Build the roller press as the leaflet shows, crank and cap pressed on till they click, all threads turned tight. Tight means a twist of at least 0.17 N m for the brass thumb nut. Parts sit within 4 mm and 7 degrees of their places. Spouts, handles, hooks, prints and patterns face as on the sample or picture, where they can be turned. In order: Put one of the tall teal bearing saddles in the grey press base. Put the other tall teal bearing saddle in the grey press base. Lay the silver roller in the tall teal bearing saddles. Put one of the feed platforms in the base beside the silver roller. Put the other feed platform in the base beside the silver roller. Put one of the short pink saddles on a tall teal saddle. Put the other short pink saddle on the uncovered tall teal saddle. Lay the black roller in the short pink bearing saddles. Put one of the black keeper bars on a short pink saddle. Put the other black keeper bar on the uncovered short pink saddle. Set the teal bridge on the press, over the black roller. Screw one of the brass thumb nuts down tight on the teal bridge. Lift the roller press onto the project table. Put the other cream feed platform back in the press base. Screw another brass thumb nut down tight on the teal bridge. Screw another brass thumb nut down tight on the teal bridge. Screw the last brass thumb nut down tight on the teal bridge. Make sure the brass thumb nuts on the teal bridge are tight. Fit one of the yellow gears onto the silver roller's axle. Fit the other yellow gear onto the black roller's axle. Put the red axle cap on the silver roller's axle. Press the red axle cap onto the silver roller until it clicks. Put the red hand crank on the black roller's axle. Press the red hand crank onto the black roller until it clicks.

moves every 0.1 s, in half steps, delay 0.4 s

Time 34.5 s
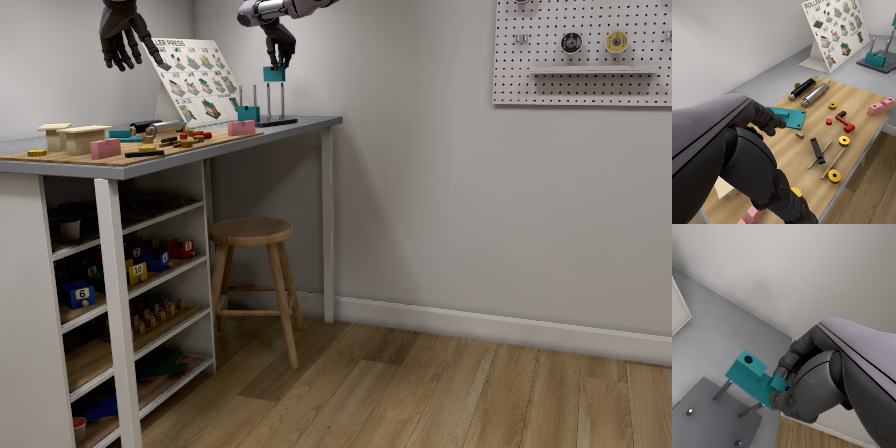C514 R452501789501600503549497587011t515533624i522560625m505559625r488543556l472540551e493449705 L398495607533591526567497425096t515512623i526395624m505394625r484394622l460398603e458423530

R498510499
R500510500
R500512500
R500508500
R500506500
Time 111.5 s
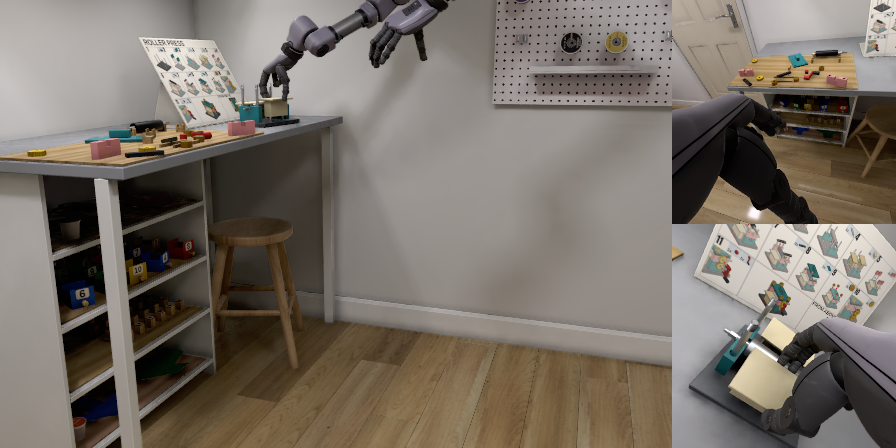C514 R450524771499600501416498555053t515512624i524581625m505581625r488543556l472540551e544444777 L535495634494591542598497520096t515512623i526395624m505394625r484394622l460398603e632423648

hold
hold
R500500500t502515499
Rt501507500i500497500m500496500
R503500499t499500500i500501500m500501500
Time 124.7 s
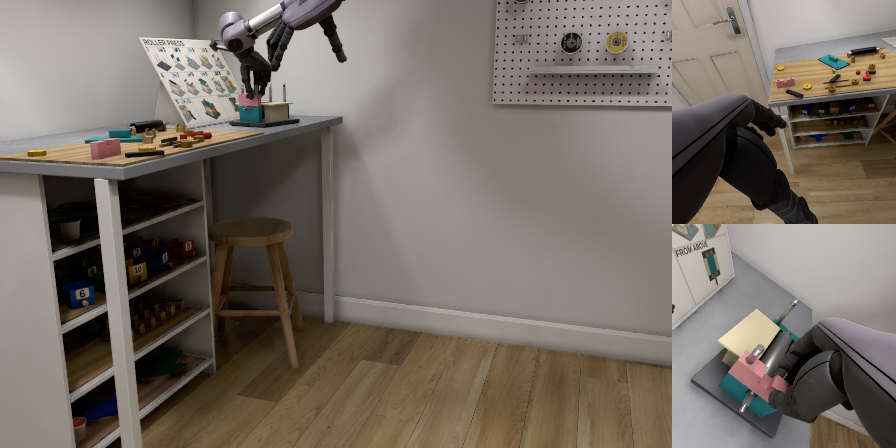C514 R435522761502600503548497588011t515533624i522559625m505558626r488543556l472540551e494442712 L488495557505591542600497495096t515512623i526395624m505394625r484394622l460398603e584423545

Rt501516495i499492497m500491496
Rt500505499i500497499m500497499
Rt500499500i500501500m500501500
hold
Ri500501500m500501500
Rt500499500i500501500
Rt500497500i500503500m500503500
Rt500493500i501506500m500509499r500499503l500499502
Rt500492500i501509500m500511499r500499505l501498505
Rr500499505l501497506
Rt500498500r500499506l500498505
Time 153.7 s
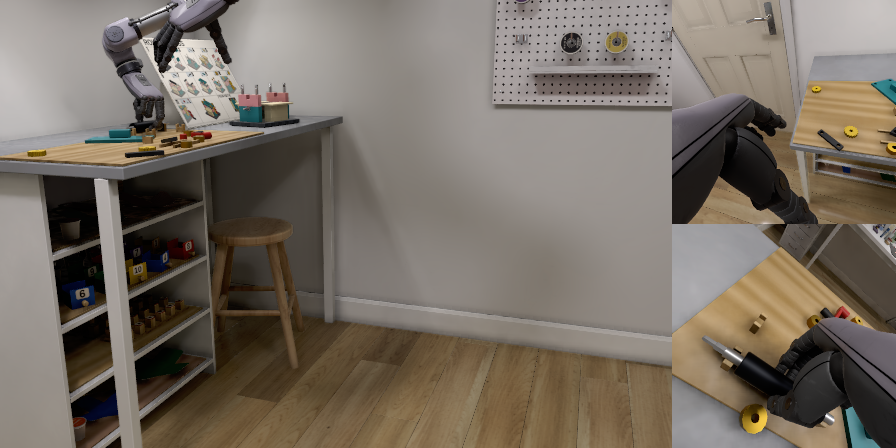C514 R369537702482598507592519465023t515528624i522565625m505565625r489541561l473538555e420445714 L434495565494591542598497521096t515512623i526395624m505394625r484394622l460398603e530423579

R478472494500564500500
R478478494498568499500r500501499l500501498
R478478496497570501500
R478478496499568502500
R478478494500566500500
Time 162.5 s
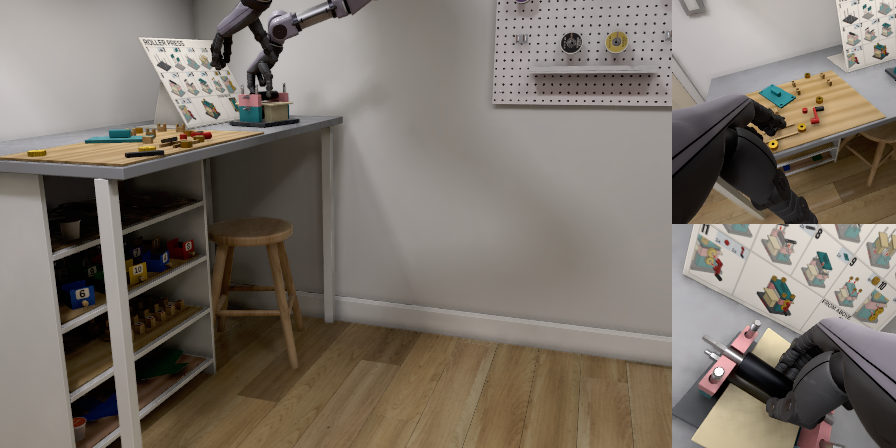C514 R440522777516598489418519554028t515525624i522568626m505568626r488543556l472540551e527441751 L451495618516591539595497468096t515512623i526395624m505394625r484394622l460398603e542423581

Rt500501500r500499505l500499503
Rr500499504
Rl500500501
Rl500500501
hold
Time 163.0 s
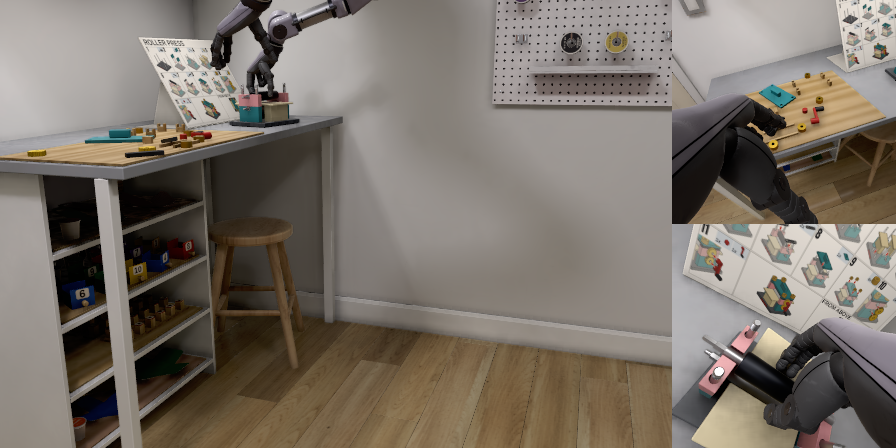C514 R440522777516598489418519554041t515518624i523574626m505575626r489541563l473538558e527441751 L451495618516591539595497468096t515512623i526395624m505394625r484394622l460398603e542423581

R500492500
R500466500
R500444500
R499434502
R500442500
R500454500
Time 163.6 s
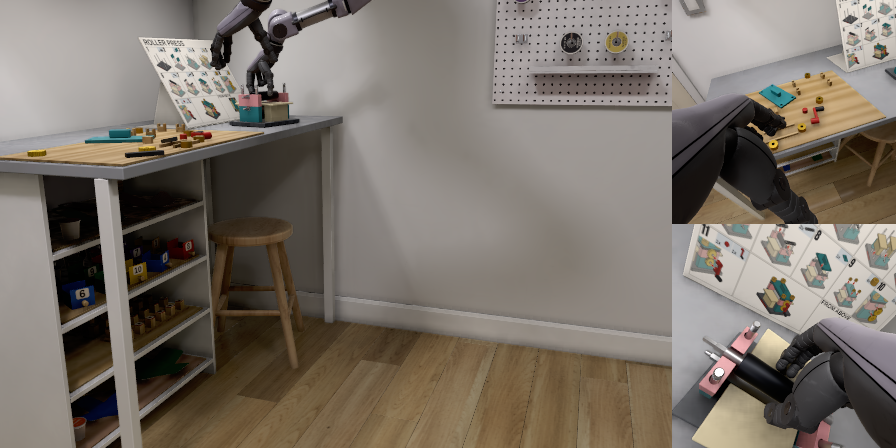C514 R440521777516598489418519554040t515519624i523574626m505575626r489540566l473538560e527441752 L451495618516591539595497468096t515512623i526395624m505394625r484394622l460398603e542423581

R500472500
hold
R500498500
hold
hold
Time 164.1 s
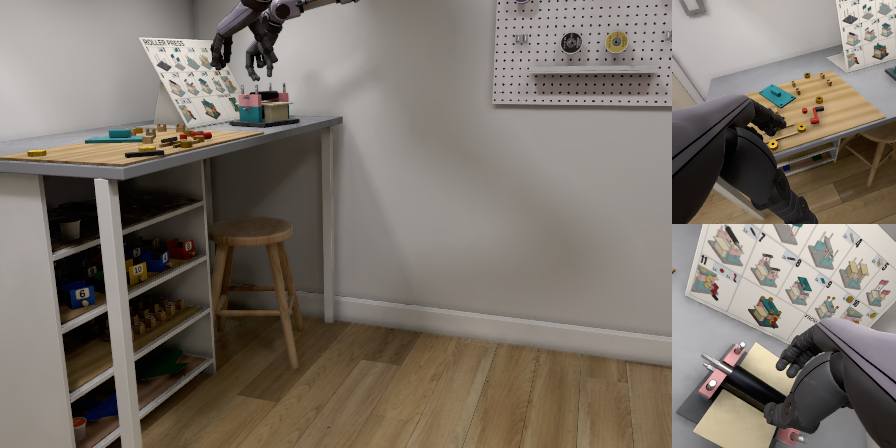C514 R440506777516598489418519554040t515519624i523574626m505575626r489540566l473538560e532434761 L451495618516591539595497468096t515512623i526395624m505394625r484394622l460398603e542423581

hold
Rt500495501i500506501m500494497
Rt500485502i501517502m500481484
Rt500475500i502525500m500471465
Rt500475497i502522497m500477460
Rm500490468
Rm500498487
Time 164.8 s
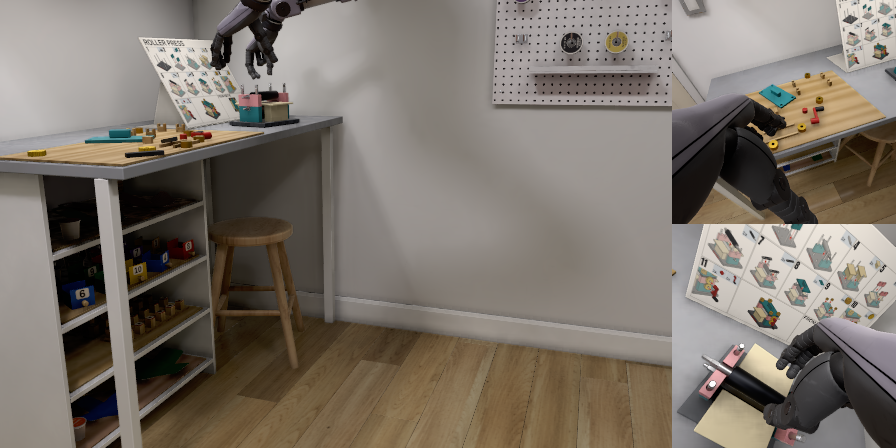C514 R440505777516598489418519554043t515516625i523578627m505570623r489540566l473538560e532432762 L451495618516591539595497468096t515512623i526395624m505394625r484394622l460398603e542423581

Rm500500494
Rm500500497
hold
hold
hold
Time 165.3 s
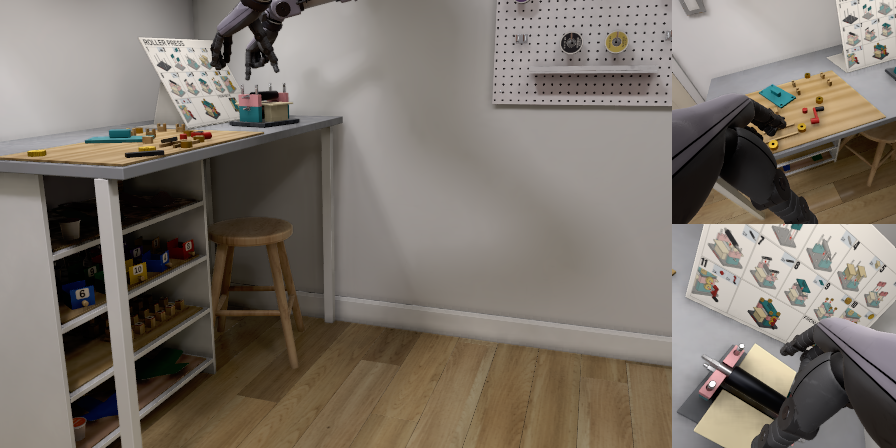C514 R440505777516598489418519554068t514488623i525600626m505543577r489540566l473538560e532432762 L451495618516591539595497468096t515512623i526395624m505394625r484394622l460398603e542423581

R500494500t501509502i500500499
R500488500t501513502i500496500
Rt500514500i499494499
Rt500512494i500495498
Rt500511489i500497498
Rt500510486i499496496
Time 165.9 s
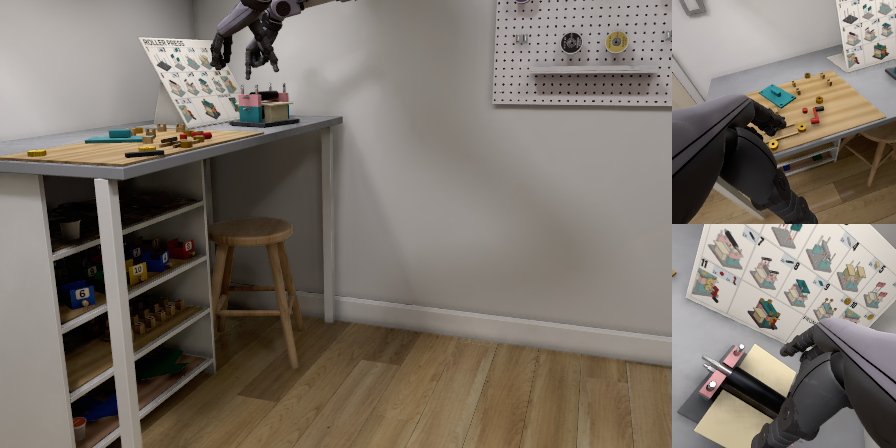C514 R440505777516598489418519554063t515493624i525598627m505543574r489540566l473538560e532432763 L451495618516591539595497468096t515512623i526395624m505394625r484394622l460398603e542423581

Rt500510490i499493493
Rt500510495i499491489
Rt500509498i499491487
Ri499491491 B501501502
Ri499491496 B502505508
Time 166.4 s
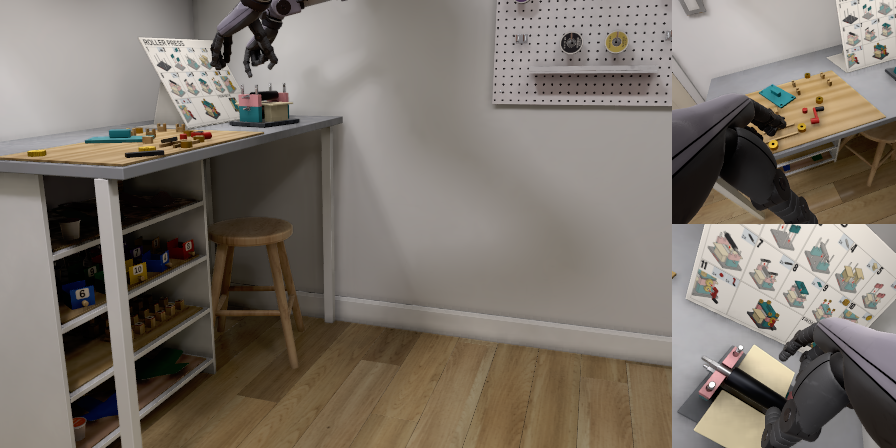C514 R440504777516598489418519554037t515514612i524588624m505543574r489540566l473538560e532431764 L451495618516591539595497468096t515512623i526395624m505394625r484394622l460398603e542423581

Ri500499499 B504512518
Rt501506498i500496498m500500498r500500499l500500499 B507519530
Rt500498500i500498500m500501500r500500501l500500501 B510527542
Rt500499501i500496501m500500501l500500501 B512533552
Rt500502500i500495499m500500499r500500499l500500499 B513539560
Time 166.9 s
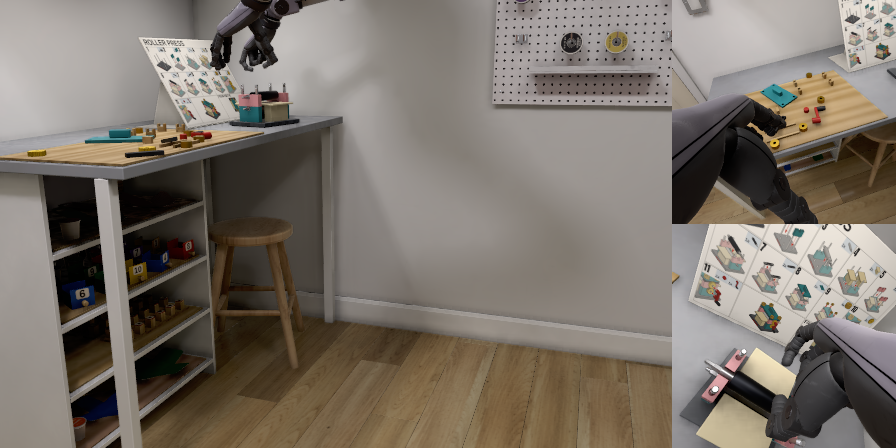C514 R438504775516598489417519552019t515524608i523572610m505543574r489540566l473538560e531431763 L451495616515591539595497470096t515512623i526395624m505394625r484394622l460398603e542423581

Rt500498500i500500501m500500499r500500499l500500499 B514544567
Rt500500499i500499500m500500501 B515547573
Rt500498501i500501501m500500501r500500501 B515548576
B515550578
B515551579
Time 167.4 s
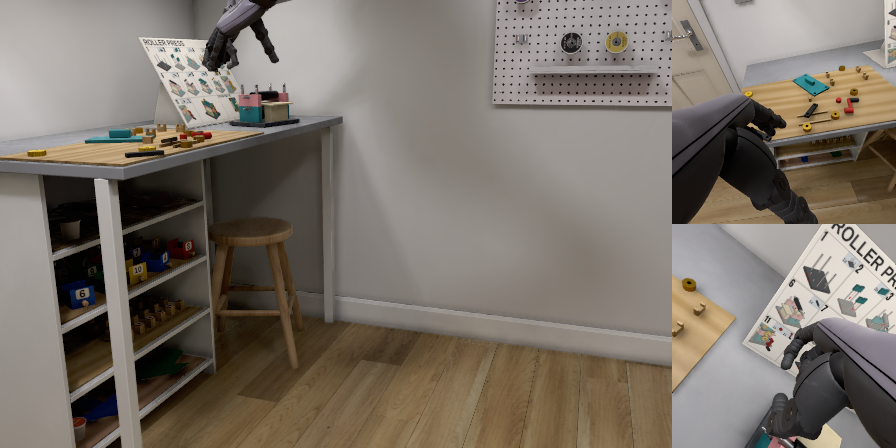C514 R411504746518598492409519536014t516526608i523568609m505543573r489540566l473538559e508431753 L454495592508591541599497488096t515512623i526395624m505394625r484394622l460398603e549423575

B516551578
B515548575
B514544569
B512539561
B511535554
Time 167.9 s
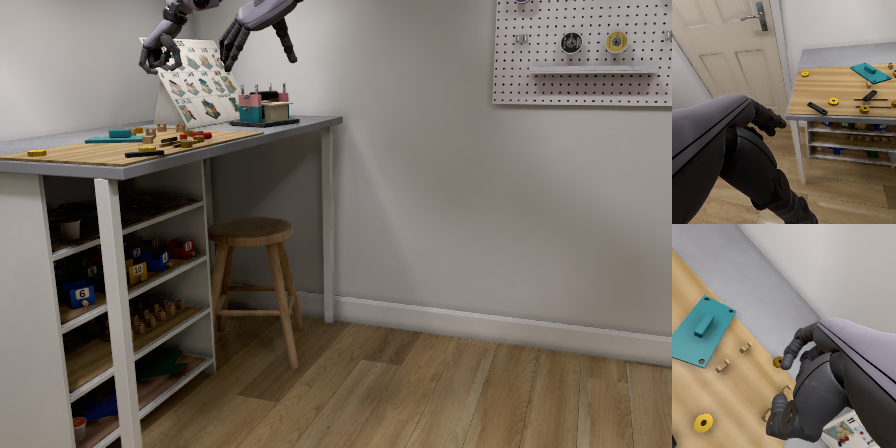C514 R382504692519598498402519509017t516524609i523569610m505543574r489540566l473538559e473432726 L467495557495591542599497517096t515512623i526395624m505394625r484394622l460398603e562423567

B510529545
B508521534
B505514523
B502507511
hold
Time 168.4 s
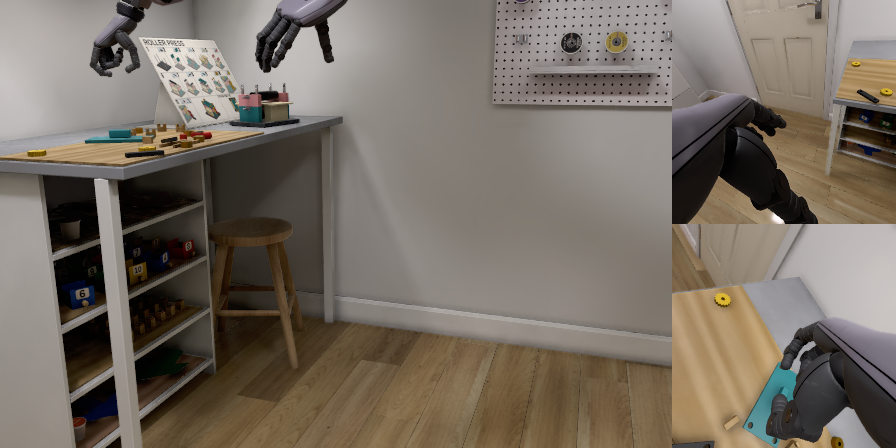C514 R371504643519598502403519486017t516524609i523569610m505543574r489540566l473538559e450432696 L485495531486591540592497539096t515512623i526395624m505394625r484394622l460398603e576423564

hold
hold
hold
hold
R506502487499486502500
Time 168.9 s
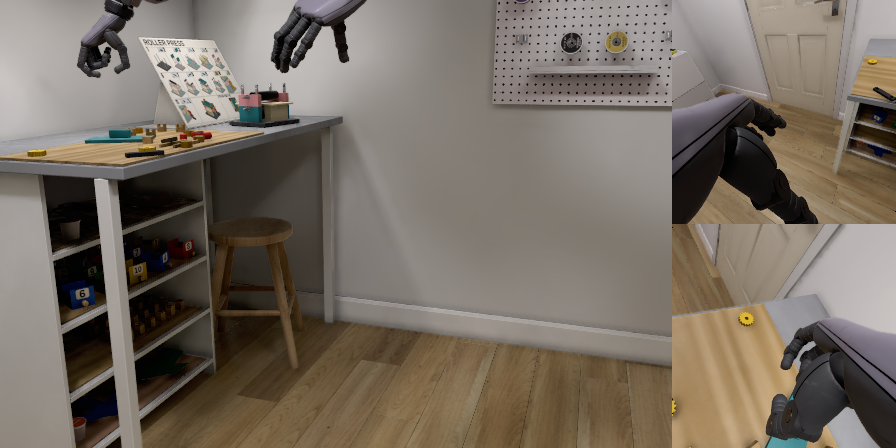C514 R370504631519598503404519480017t516524609i523569610m505543574r489540566l473538559e445432686 L490495526484591539590497544096t515512623i526395624m505394625r484394622l460398603e580423563

R513506473496470503500
R520518459495454502500
R525530450494440504500
R530538443491432505500
R530542443492432503500
R528540443492434503500
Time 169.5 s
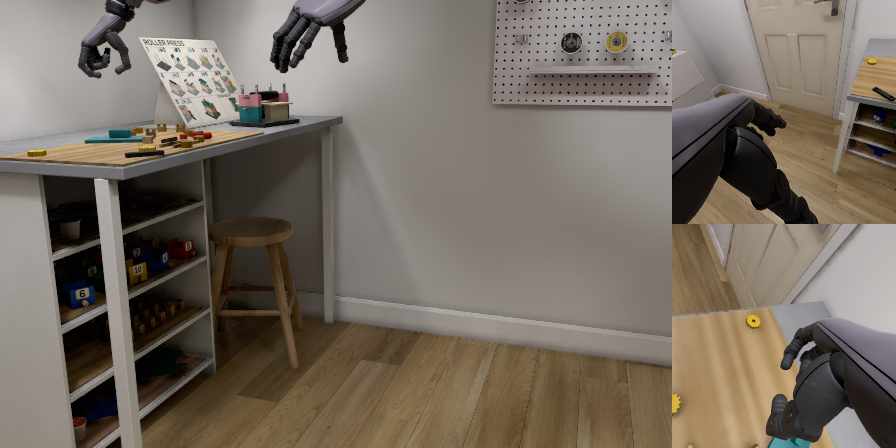C514 R371505628518598504406518470017t516524609i523569610m505543574r489540566l473538559e446432685 L490495526484591539590497544096t515512623i526395624m505394625r484394622l460398603e580423564

R528540443491434505500
R531540446491432505500
R530540443494430504500
R528540443494432504500
R530540443492432503500
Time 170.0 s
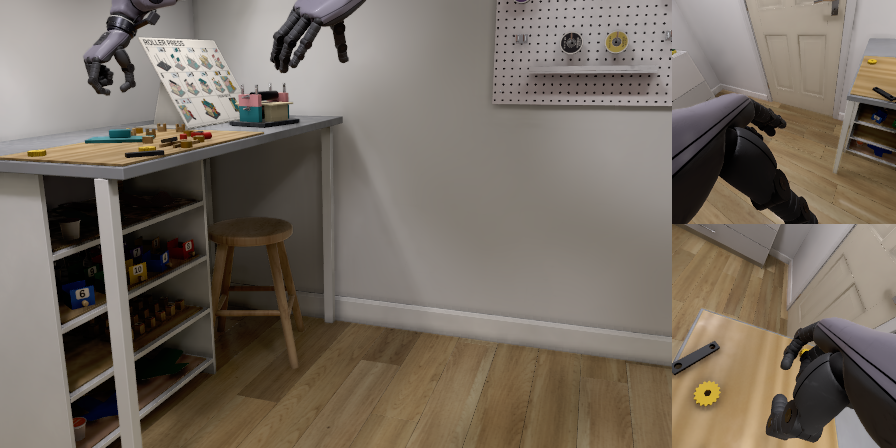C514 R378514614511599507439512421017t516524609i523569610m505543574r489540566l473538559e450440675 L490495526484591539590497544096t515512623i526395624m505394625r484394622l460398603e580423564

R527536449492438503500
R522532455494444504500
R519532462495452502500
R517530470496462503500
R512524481497474501500
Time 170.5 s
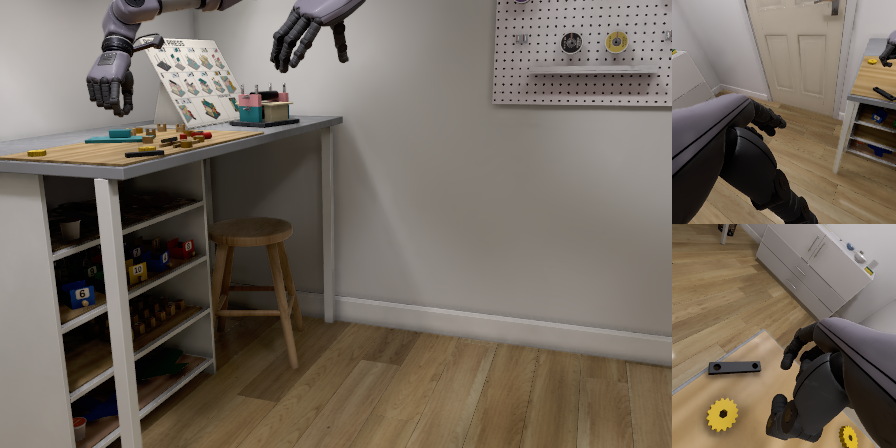C514 R386525599503600504497504400017t516524609i523569610m505543574r489540566l473538559e447448660 L490495526484591539590497544096t515512623i526395624m505394625r484394622l460398603e580423564

R509518487498484499500
R501508494500492500500
hold
hold
hold
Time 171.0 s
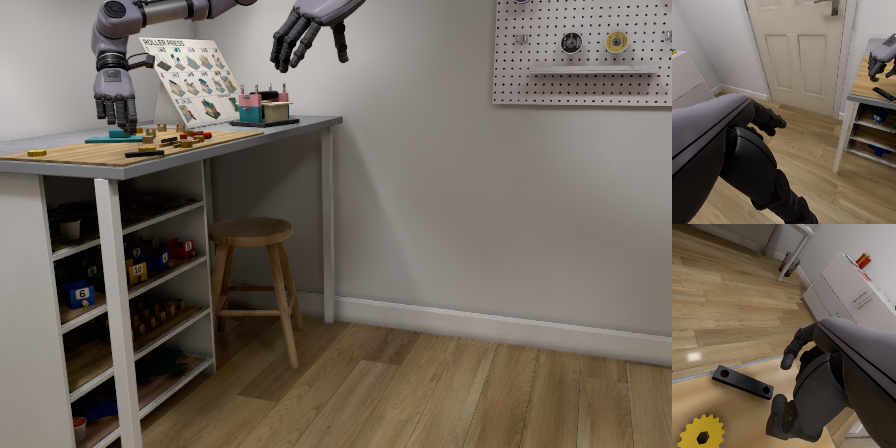C514 R391534589500600500536500407017t516524609i523569610m505543574r489540566l473538559e443453646 L490495526484591539590497544096t515512623i526395624m505394625r484394622l460398603e580423564

hold
hold
R501502503
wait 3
R500516500
R500532500
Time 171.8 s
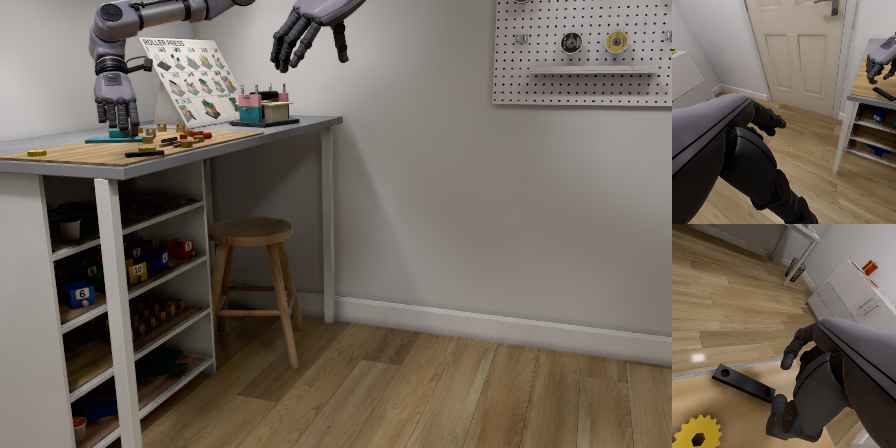C514 R392535588500600500539500408017t516524609i523569610m505543574r489540566l473538559e443453645 L490495526484591539590497544096t515512623i526395624m505394625r484394622l460398603e580423564

R501536498499502502500
R501536498
R502530501
R498520499
hold
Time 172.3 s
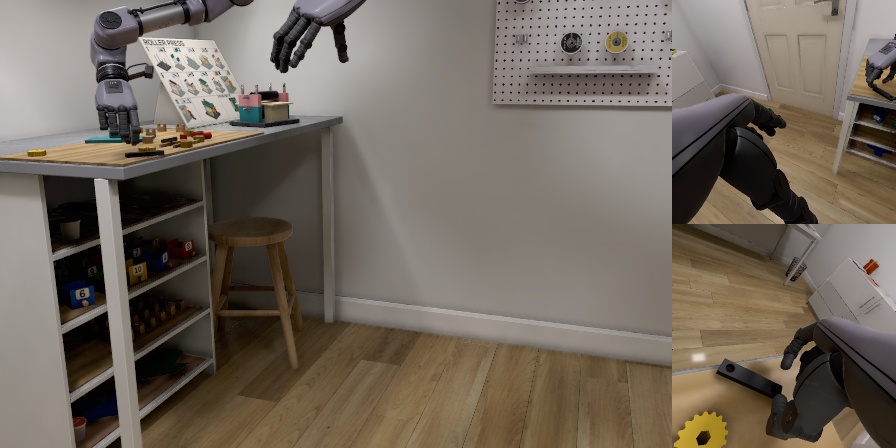C514 R392539588500600500539500408017t516524609i523569610m505543574r489540566l473538559e442453643 L490495526484591539590497544096t515512623i526395624m505394625r484394622l460398603e580423564

hold
R502500501
hold
hold
R500502500
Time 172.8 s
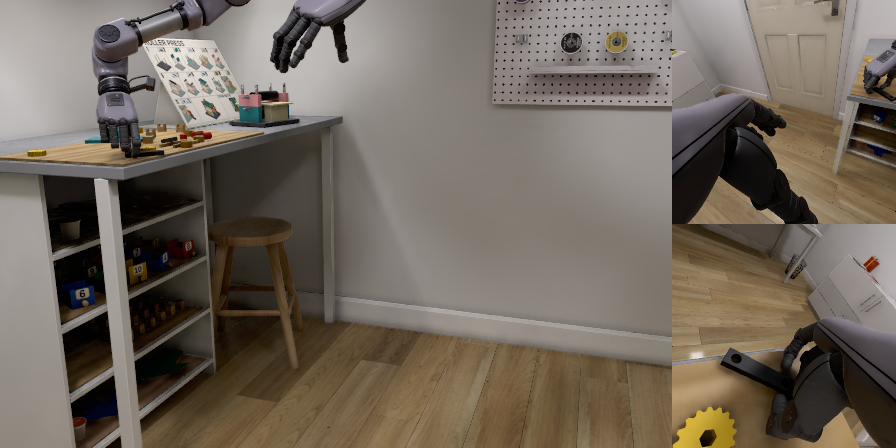C514 R392545588500600500538500408017t516524609i523569610m505543574r489540566l473538559e440454640 L490495526484591539590497544096t515512623i526395624m505394625r484394622l460398603e580423564

R502504501500498500500
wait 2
Rt500502500i500498500
Rt500505500i500495500
hold
R501500498i500495500
Ri500496500
Rt500501500i500495500
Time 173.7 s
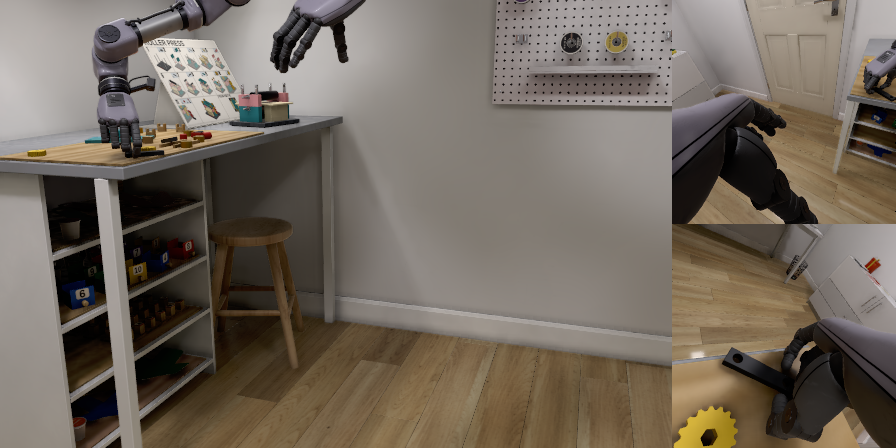C514 R392545588500600500539500408015t516525608i523568609m505543574r489540566l473538559e440454640 L490495526484591539590497544096t515512623i526395624m505394625r484394622l460398603e580423564

Rt500502500i500495500
Rt500503500i500495500
Rt500499500i500499500
Rt500503498i500497498m500500499r500500499
Rt501507497i500494496m500500497r500500497l500500498
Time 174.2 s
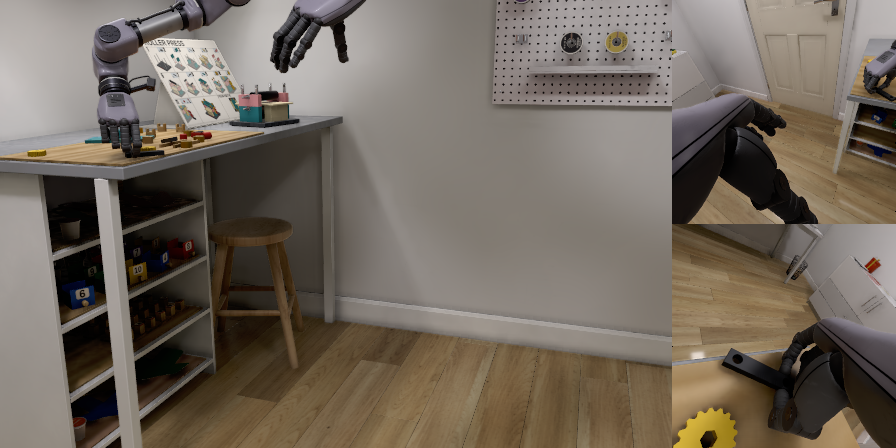C514 R392545588500600500539500408007t516529608i522560609m505543574r489540566l473538559e440454640 L490495526484591539590497544096t515512623i526395624m505394625r484394622l460398603e580423564

Rt501510496i499492495
R500496500m500500497r500500497l500500497
R499480502t501510497i499491496m500500497r500500497
R492460503500502500500m500500497r500500497l500500498
R469438505500512500500i499490495m500500497r500500497l500500498
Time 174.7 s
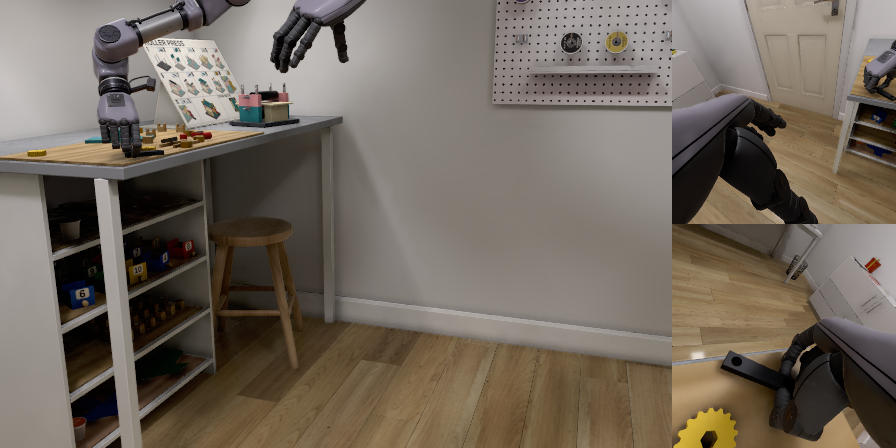C514 R392545588500600500539500408005t516531608i522558609m505544572r489540564l473538558e440454640 L490495526484591539590497544096t515512623i526395624m505394625r484394622l460398603e580423564

R445424507501522498500m500500497r500501497l500500498
R433420509501526498500
R431420508500526500500m500500497r500501498l500501498
R437428507500522500500
R443436507498520499500m500501498r500501498
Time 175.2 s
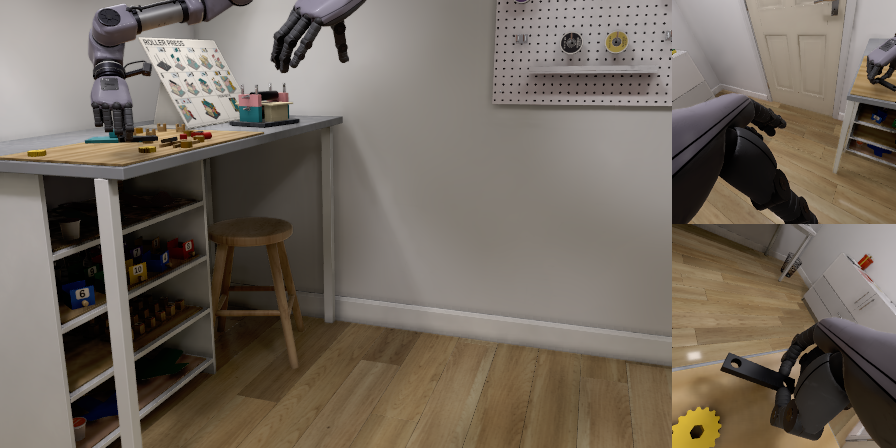C514 R388535589500600500534500406004t515532608i522558610m505544567r489540560l473538554e441453644 L490495526484591539590497544096t515512623i526395624m505394625r484394622l460398603e580423563

R453448506498518499500m500501498l500501499
R464460505500514500500
R472476502499512502500
R479490503499508502500
R489498504500504500500
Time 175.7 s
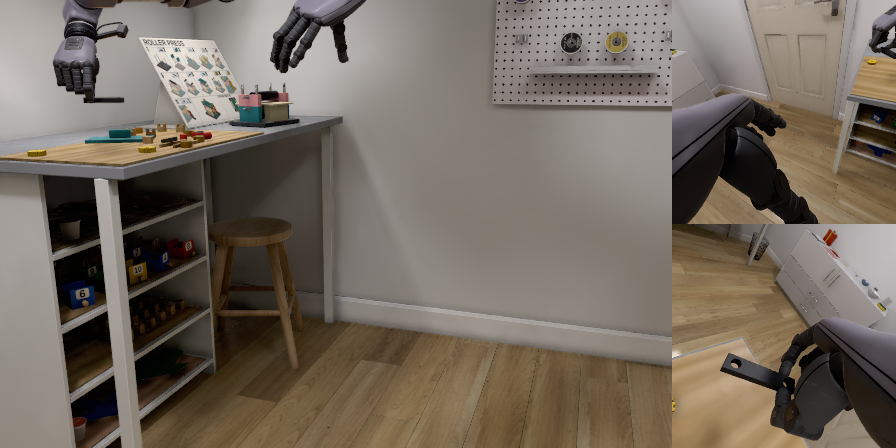C514 R371515591500600500513500401004t515532608i522558610m505544564r488542556l473539552e432449655 L490495526484591539590497544096t515512623i526395624m505394625r484394622l460398603e580423563

hold
hold
hold
B499498497
B495492489
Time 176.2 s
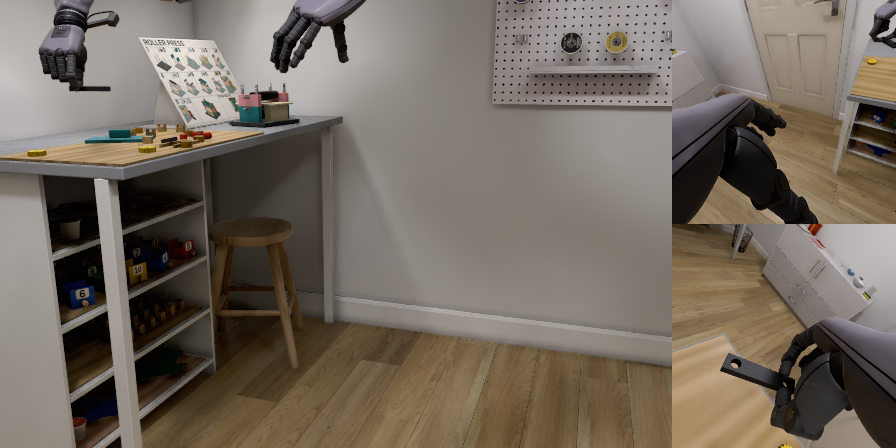C514 R365511592500600500505500400004t515532608i522558610m505545562r488542556l472539552e428447658 L490495526484591539590497544096t515512623i526395624m505394625r484394622l460398603e580423563

B490484478
B484476466
B479468456
B474462446
B470456437
B466451430
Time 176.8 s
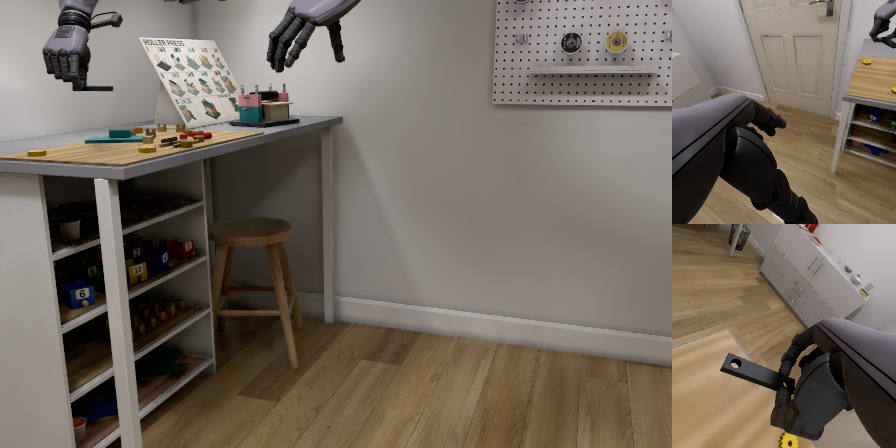C514 R365511599500600500502500400004t515532608i522558610m505545562r488542556l472539552e430447663 L487495530485591539591497541096t515512623i526395624m505394625r484394622l460398603e579423564

B464448425
B463447423
B462447422
Rt503509497i499490494r500501500l500501499 B461446420
B463448424
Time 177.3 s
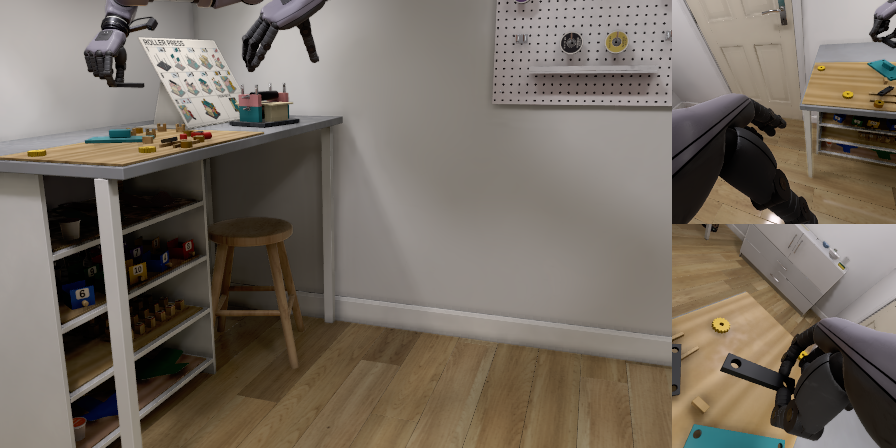C514 R369511651500600500481500402004t515532608i522558610m505545562r488542556l472539552e446447700 L474495557494591541598497521096t515512623i526395624m505394625r484394622l460398603e571423572

B465450428
B469454435
B472459441
B477466451
B481472459
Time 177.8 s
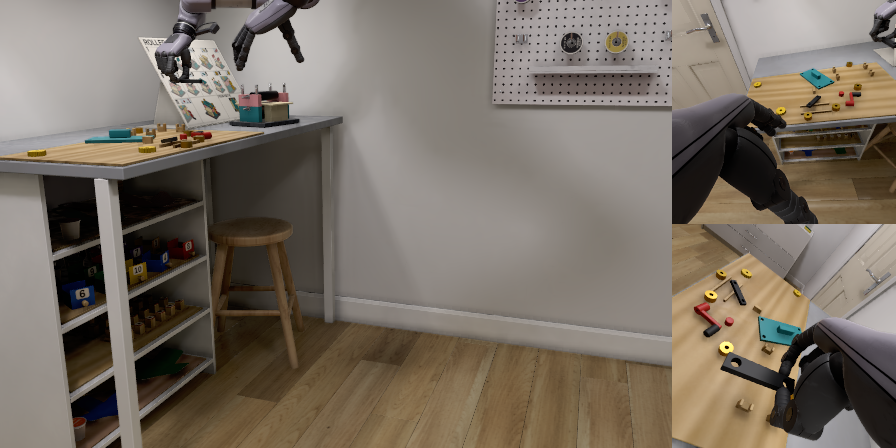C514 R392511718500600500454500411004t516531608i522557610m505545562r488543556l472540551e480447743 L466495598506591542600497492096t515512623i526395624m505394625r484394622l460398603e563423585

B486479470
B492488483
hold
hold
R495506497 B500500500
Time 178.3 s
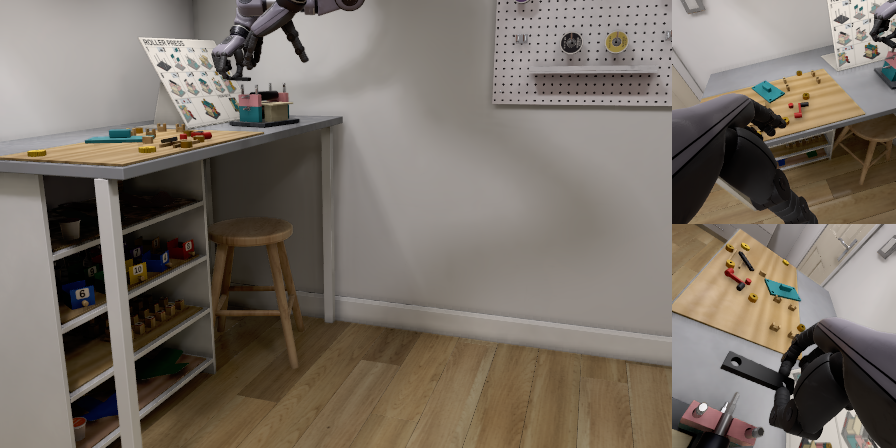C514 R420511761500600500436500423005t516531608i522557610m505545562r488543556l472540551e511447767 L468495628514591540596497472096t515512623i526395624m505394625r484394622l460398603e559423595

R496512500
R498510499
hold
hold
hold
